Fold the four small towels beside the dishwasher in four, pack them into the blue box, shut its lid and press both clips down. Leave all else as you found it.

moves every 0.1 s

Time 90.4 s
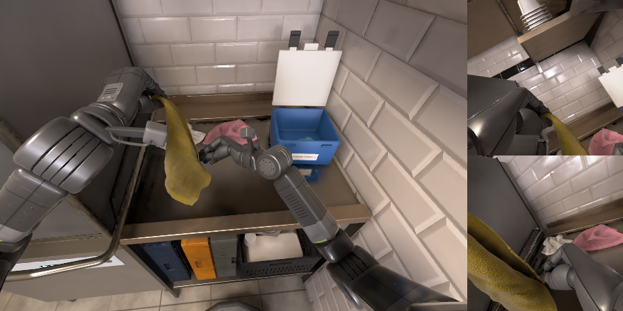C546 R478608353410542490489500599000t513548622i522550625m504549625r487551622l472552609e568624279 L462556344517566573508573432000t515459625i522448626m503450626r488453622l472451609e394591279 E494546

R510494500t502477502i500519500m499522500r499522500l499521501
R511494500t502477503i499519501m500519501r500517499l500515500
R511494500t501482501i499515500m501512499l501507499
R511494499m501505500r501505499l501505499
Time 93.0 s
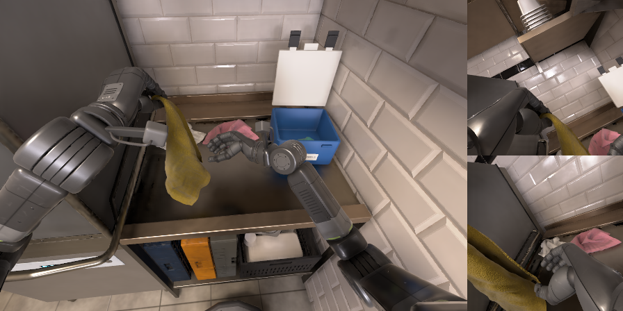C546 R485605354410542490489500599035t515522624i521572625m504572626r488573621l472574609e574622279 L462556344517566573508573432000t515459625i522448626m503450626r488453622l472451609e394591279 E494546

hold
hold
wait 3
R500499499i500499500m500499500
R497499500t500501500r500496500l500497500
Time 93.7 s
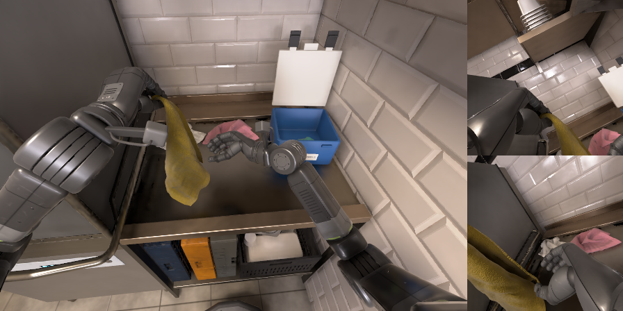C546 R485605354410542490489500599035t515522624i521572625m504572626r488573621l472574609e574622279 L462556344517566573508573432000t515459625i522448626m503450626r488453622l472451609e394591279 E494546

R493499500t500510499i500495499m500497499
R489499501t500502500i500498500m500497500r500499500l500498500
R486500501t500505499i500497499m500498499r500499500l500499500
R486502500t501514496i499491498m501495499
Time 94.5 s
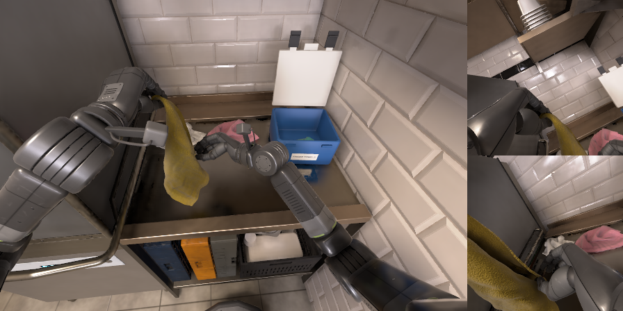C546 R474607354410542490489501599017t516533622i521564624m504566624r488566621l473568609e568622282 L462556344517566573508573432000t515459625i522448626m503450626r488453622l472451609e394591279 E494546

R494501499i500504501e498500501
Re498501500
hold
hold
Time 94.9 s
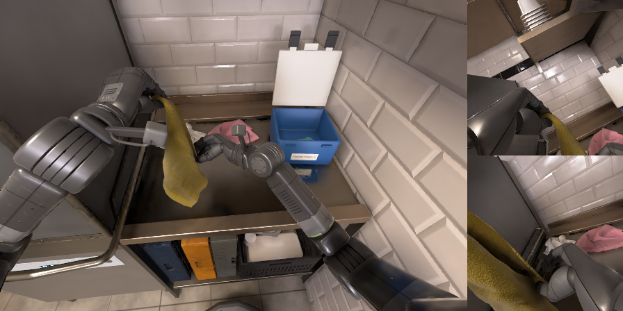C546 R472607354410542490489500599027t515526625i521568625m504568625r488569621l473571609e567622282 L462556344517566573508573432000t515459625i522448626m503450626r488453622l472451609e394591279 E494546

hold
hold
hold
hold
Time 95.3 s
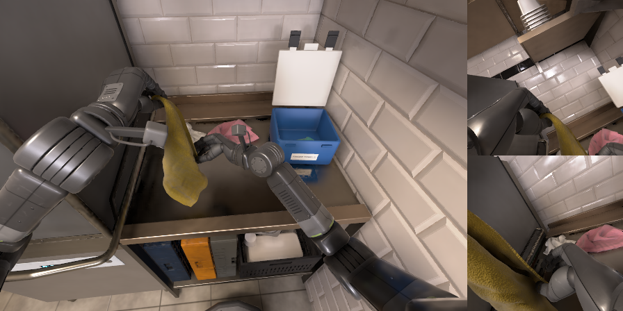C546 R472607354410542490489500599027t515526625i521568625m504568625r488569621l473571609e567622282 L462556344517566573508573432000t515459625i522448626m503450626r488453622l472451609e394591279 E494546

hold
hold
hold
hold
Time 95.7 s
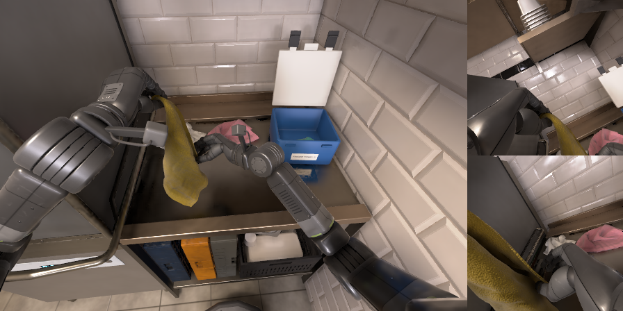C546 R472607354410542490489500599027t515526625i521568625m504568625r488569621l473571609e567622282 L462556344517566573508573432000t515459625i522448626m503450626r488453622l472451609e394591279 E494546

hold
hold
hold
R500499498t500505500i500498500m500497500r500498500l500497500
R500499497t500507500i500495500m500495500r500496500l500495500
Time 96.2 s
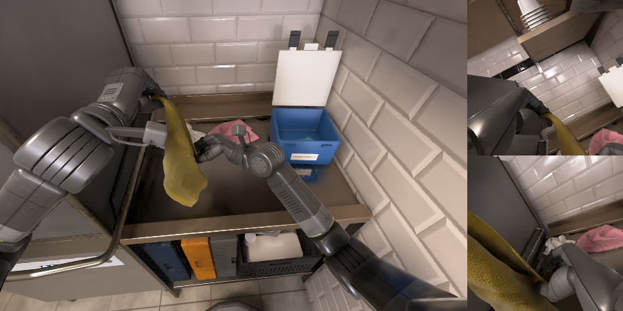C546 R472607354410542490489500599026t515527625i521568625m504568625r488569621l473571609e567622282 L462556344517566573508573432000t515459625i522448626m503450626r488453622l472451609e394591279 E494546

R500499496m500495500r500496500l500495500
R500499496t500506500i500495500m500495500r500496500l500495500
R500498496t500505500i500495500m500495500r500496500l500494500
R500498496t500505500i500495500m500495500r500496500l500494500
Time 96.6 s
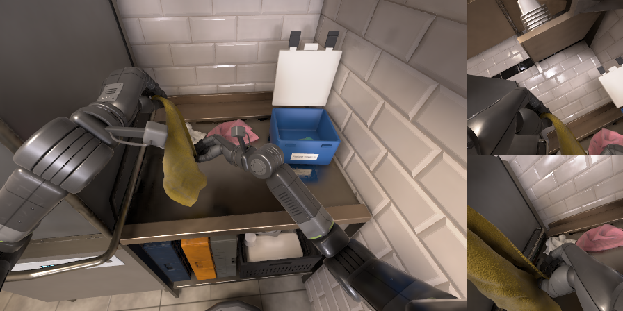C546 R472607353410542490489501599012t515535625i521562625m504561626r488564621l473564609e567622282 L462556344517566573508573432000t515459625i522448626m503450626r488453622l472451609e394591279 E494546

R500499497t500505500i500495500m500495500r500496500l500494500
R500499497t500505500i500495500m500495500r500496500l500494500
Rt500505500i500495500m500495500r500496500l500494500
R501499498t500507500i500495500m500494500r500496500l500494500
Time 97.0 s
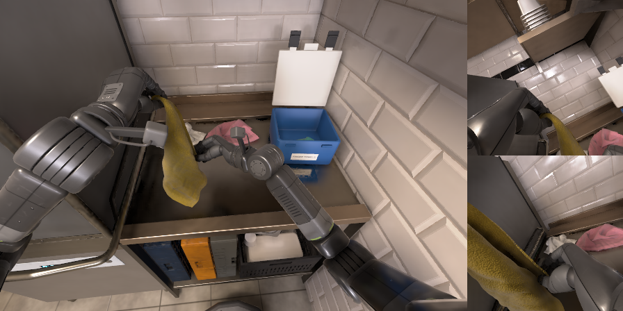C546 R472607352410542490489500599002t515539625i521557626m504555626r488559621l473556610e567623281 L462556344517566573508573432000t515459625i522448626m503450626r488453622l472451609e394591279 E494546

Ri500494500m500494500r500496500l500494500
Rt500508499i500492499m500494499r500496500l500495500
Rt500503499i500491498m500493499r500495500
Rt502521493i499489496m500494497r500492500
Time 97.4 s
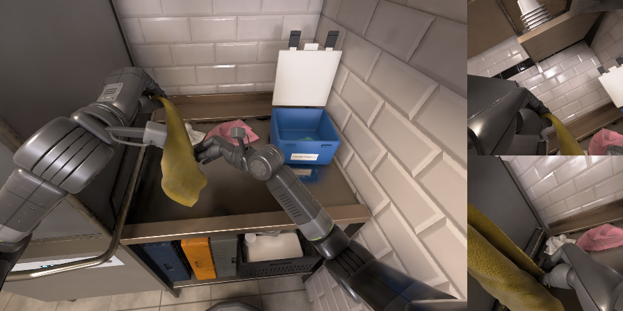C546 R472607352410542490489500599000t514539627i522554627m504552627r488554621l472550610e567623281 L462556344517566573508573432000t515459625i522448626m503450626r488453622l472451609e394591279 E494546

Rt504535486i498482493m501491495
Rt506546477i497477489m501488492
hold
Ri493479490
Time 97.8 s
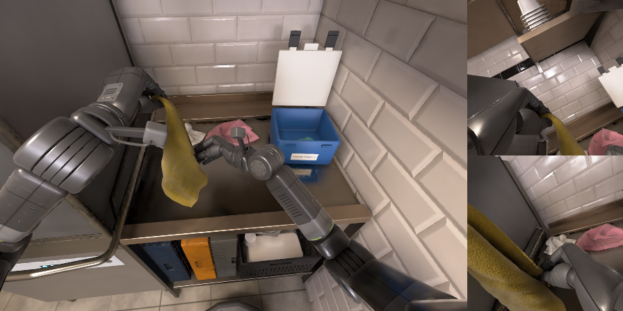C546 R472607352410542490489501599000t515543625i523552626m506552627r488547621l473549610e567623281 L462556344517566573508573432000t515459625i522448626m503450626r488453622l472451609e394591279 E494546

hold
Ri496477489m499486493
hold
hold
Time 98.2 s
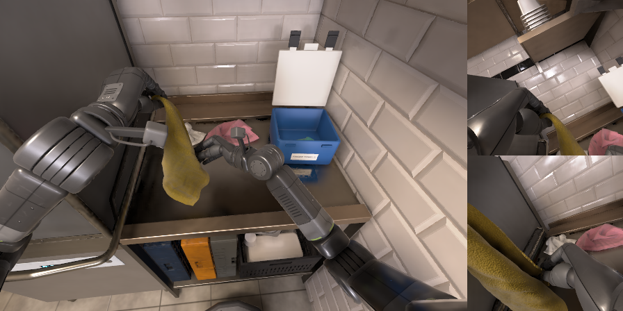C546 R472607352410542490489500599000t516544625i523553626m508553627r488547621l473549610e567623281 L462556344517566573508573432000t515459625i522448626m503450626r488453622l472451609e394591279 E494546

hold
hold
hold
hold
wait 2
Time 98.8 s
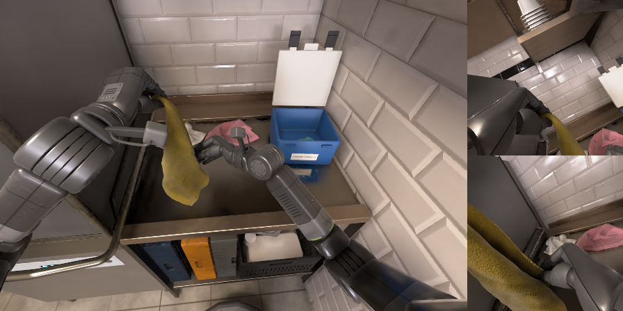C546 R472607352410542490489500599000t515544625i523553627m508554628r488547621l473549610e567623281 L462556344517566573508573432000t515459625i522448626m503450626r488453622l472451609e394591279 E494546

hold
hold
hold
Re492504495
Re481509489
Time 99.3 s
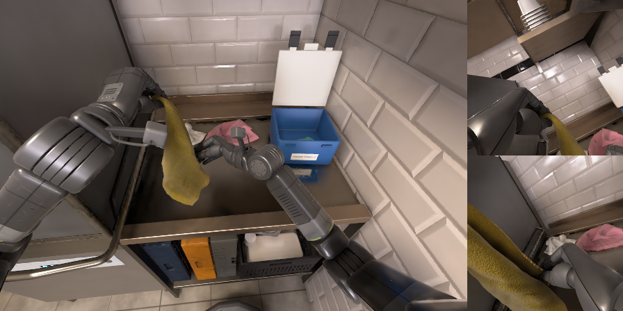C546 R472607352410542490489500599000t515544625i523553627m508554628r488547621l473549610e566623280 L462556344517566573508573432000t515459625i522448626m503450626r488453622l472451609e394591279 E494546

Re474510486
Re472509485
Re478506489
hold
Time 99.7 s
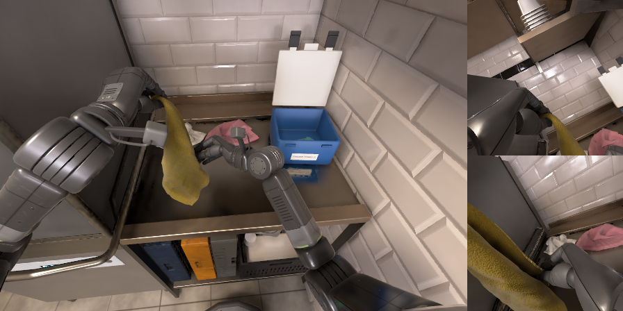C546 R472607352410542490489501599000t515544625i523553627m508554628r488547621l473549610e555627275 L462556344517566573508573432000t515459625i522448626m503450626r488453622l472451609e394591279 E494546

hold
hold
hold
hold
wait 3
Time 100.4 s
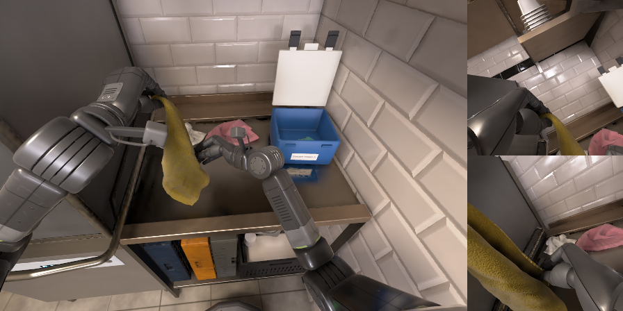C546 R472607352410542490489500599000t515544625i523553627m508554628r488547621l473549610e555627275 L462556344517566573508573432000t515459625i522448626m503450626r488453622l472451609e394591279 E494546

hold
hold
R507496500502502497500e510498504 L501501500499500500500
R514493501504503494500e520495509 L501503501498500500500
R520490502505504491500e526492513 L502505501498500500500
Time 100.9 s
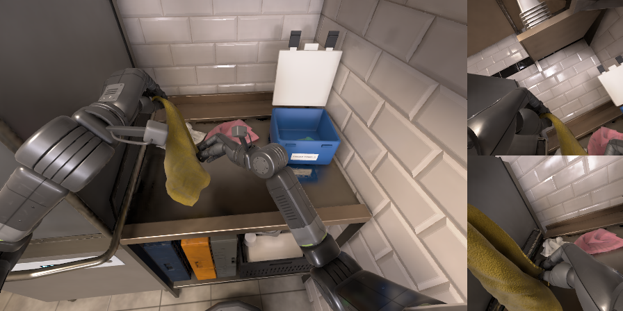C546 R476606353412548495492497600000t515544625i523553627m508554628r488547621l473549610e559626276 L461557345517567572508572431000t515459625i522448626m503450626r488453622l472451609e394591279 E494546

R522489502506504489500e527490514 L503506501497500500500
R523488501506505489500e522491512 L502506502497501501500
R524488501506505489500e516493508 L501506502497501501500
R524487502507505488500 L501507502497500500500
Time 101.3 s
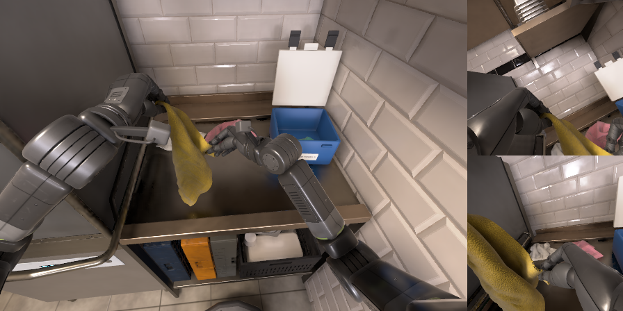C546 R486602354422562506499489599000t515544625i523554627m508554628r488547621l473549610e568622281 L462561346517571569507569428000t515459625i522448626m503450626r488453622l472451609e394592279 E494546

R522487502507504488500 L501506501497500500500
R522487500507504489500 L502507501497501500500
R522487499507503489500 L503508501497501500500
R521485498508502489500 L504509501497500501500
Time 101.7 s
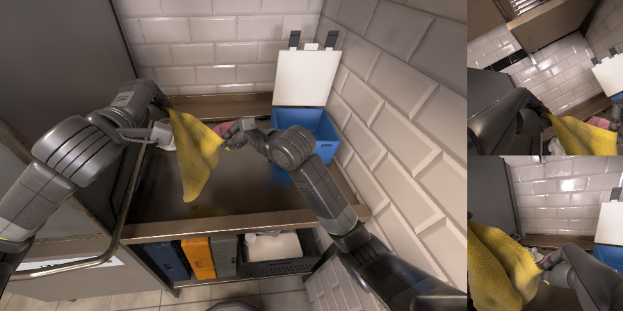C546 R496597356435573518501478597000t515545625i523554627m508554628r488547621l473549610e574619285 L463565347518574565506565424000t515459625i522448626m503450626r488453622l472451609e395593279 E494546

R521483497509501489500 L505510500497500501500
R520483496510501489500 L505510500498501500500
R520483496510501489500t505539479 L504510499498501500500
R519483496510501489500 L504510499497500500500
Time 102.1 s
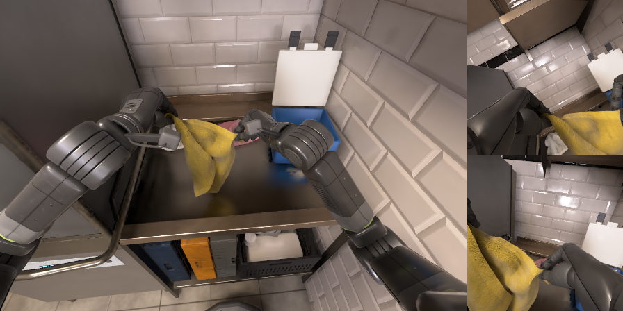C546 R505590355448580530498463593000t515545625i523554627m508554628r488547621l473549610e580615287 L464570347518576562505562422000t515459625i522448626m503450626r488453622l472451609e396595278 E494546

R519483496510501489500 L505510499497500500500
R519483496510500490500m497484491 L506510500497501500500
R520483496509501490500 L505511500497501501500e500501499
R520483496509501489500 L505511500e500501499
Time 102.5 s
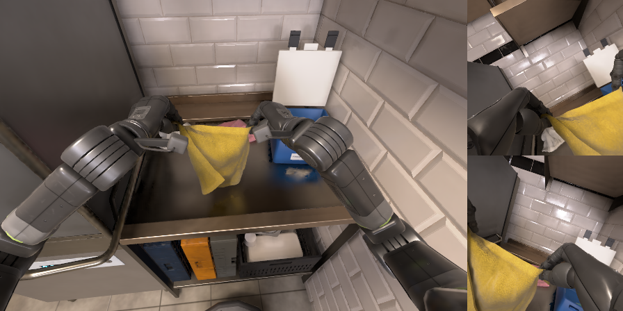C546 R514583354461582543493451587000t515545625i523554627m507554628r488547621l473549610e587611289 L466575348518579558504559419000t515459625i522448626m503450626r488453622l472451609e397596278 E494546

R518483495510500489500 L504510499498500500500
R514488496507500492500 L503507499
R509492498504501495500 L502503499498500500500
R505495499 L501501499
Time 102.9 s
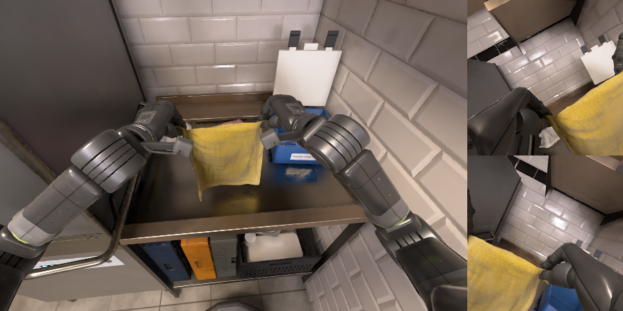C546 R520578353470581551487444582000t515545625i523554627m507554628r488547621l473549610e592607290 L468578348518581556504556417000t515459625i522448626m503450626r488453622l472451609e397597278 E494546

R502498499501500499500
hold
L499499499
hold
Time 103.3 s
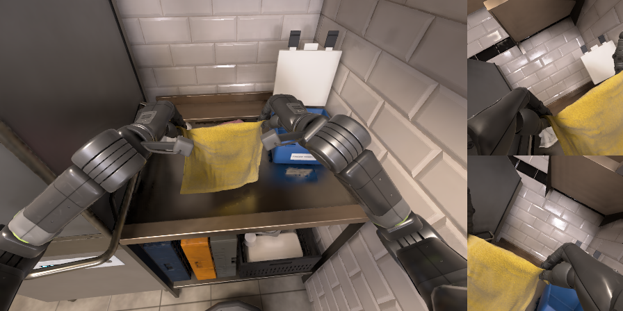C546 R520578353471581551487444582000t515545625i523554627m507554628r488547621l473549610e593606289 L468578348518581556504556417000t515459625i522448626m503450626r488453622l472451609e398597278 E494546

hold
hold
hold
hold
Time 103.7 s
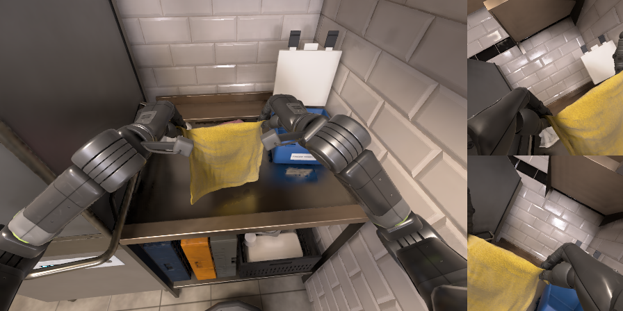C546 R520578353471581551487444582000t515545625i523554627m507554628r488547621l473549610e593606289 L468578348518581556504556417000t515459625i522448626m503450626r488453622l472451609e398597278 E494546

hold
hold
hold
hold
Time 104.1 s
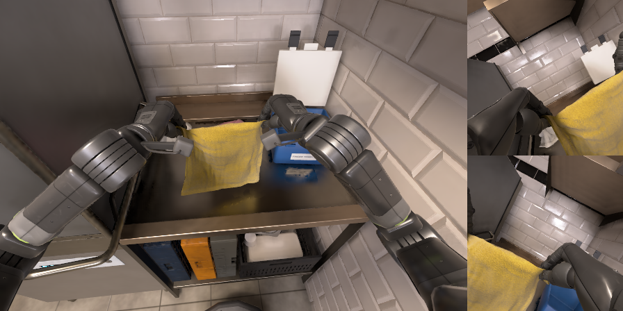C546 R520578353471581551487444582000t515545625i523554627m507554628r488547621l473549610e593606289 L468578348518581556504556417000t515459625i522448626m503450626r488453622l472451609e398597278 E494546

hold
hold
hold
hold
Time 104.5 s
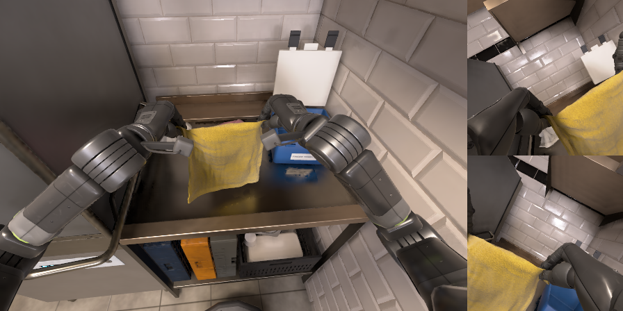C546 R520578353471581551487444582000t515545625i523554627m507554628r488547621l473549610e593606289 L468578348518581556504556417000t515459625i522448626m503450626r488453622l472451609e398597278 E494546

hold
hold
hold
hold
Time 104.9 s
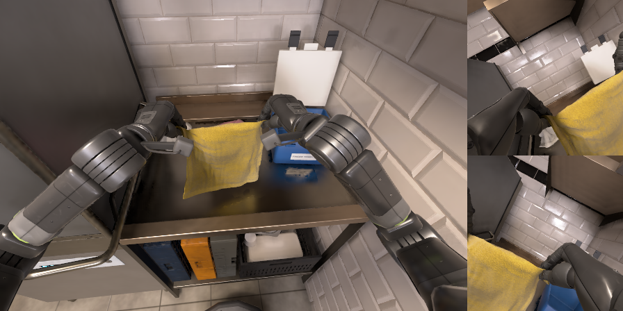C546 R520578353471581551487444582000t515545625i523554627m507554628r488547621l473549610e593606289 L468578348518581556504556417000t515459625i522448626m503450626r488453622l472451609e398597278 E494546

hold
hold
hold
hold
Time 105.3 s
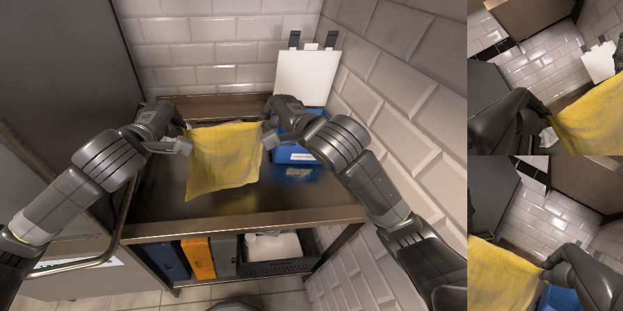C546 R520578353471581551487444582000t515545625i523554627m507554628r488547621l473549610e593606289 L468578348518581556504556417000t515459625i522448626m503450626r488453622l472451609e398597278 E494546

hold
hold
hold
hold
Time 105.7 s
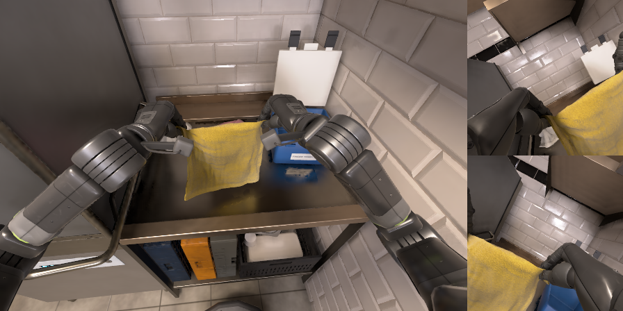C546 R520578353471581551487444582000t515545625i523554627m507554628r488547621l473549610e593606289 L468578348518581556504556417000t515459625i522448626m503450626r488453622l472451609e398597278 E494546

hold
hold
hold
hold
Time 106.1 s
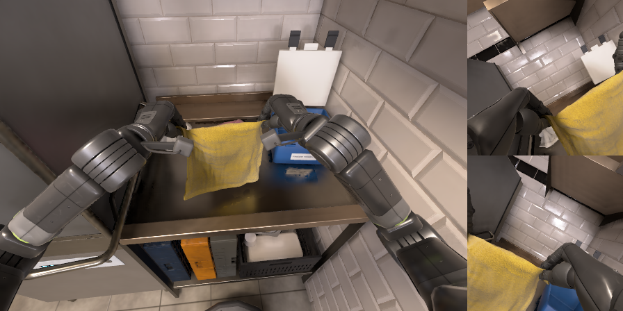C546 R520578353471581551487444582000t515545625i523554627m507554628r488547621l473549610e593606289 L468578348518581556504556417000t515459625i522448626m503450626r488453622l472451609e398597278 E494546

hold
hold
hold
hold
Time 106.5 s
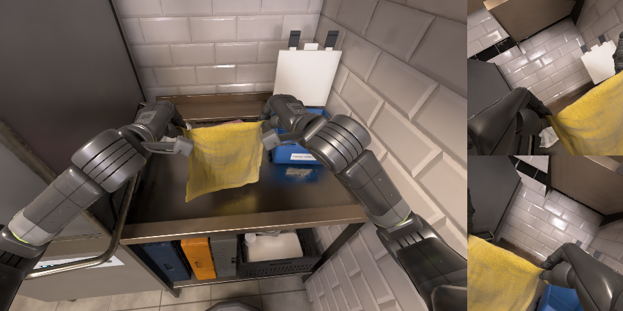C546 R520578353471581551487444582000t515545625i523554627m507554628r488547621l473549610e593606289 L468578348518581556504556417000t515459625i522448626m503450626r488453622l472451609e398597278 E494546

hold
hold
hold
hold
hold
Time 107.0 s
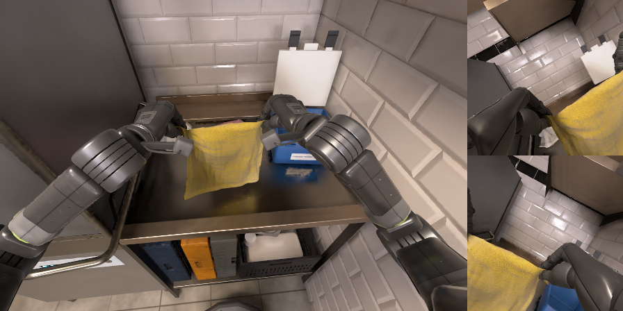C546 R520578353471581551487444582000t515545625i523554627m507554628r488547621l473549610e593606289 L468578348518581556504556417000t515459625i522448626m503450626r488453622l472451609e398597278 E494546

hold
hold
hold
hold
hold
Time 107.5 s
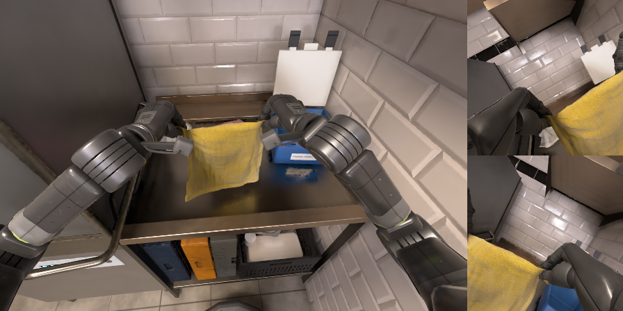C546 R520578353471581551487444582000t515545625i523554627m507554628r488547621l473549610e593606289 L468578348518581556504556417000t515459625i522448626m503450626r488453622l472451609e398597278 E494546

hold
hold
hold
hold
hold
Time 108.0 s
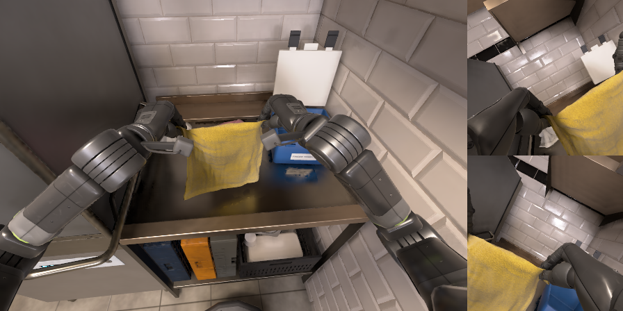C546 R520578353471581551487444582000t515545625i523554627m507554628r488547621l473549610e593606289 L468578348518581556504556417000t515459625i522448626m503450626r488453622l472451609e398597278 E494546

Le502504499
L500499499e512516497
Le523527495
Le530531494
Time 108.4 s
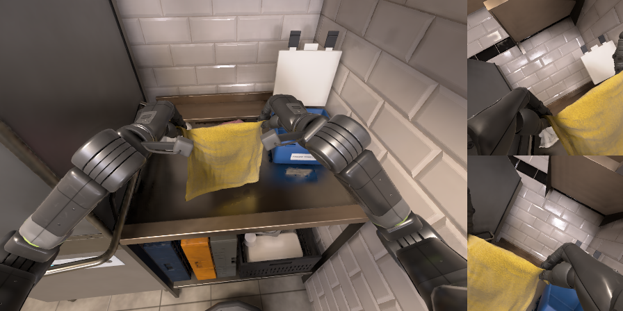C546 R520578353471581551487444582000t515545625i523554627m507554628r488547621l473549610e593606289 L468578348518581556504556417000t515459625i522448626m503450626r488453622l472451609e403603277 E494546

Le534530494
Le536528493
Le538525493
Le541523493
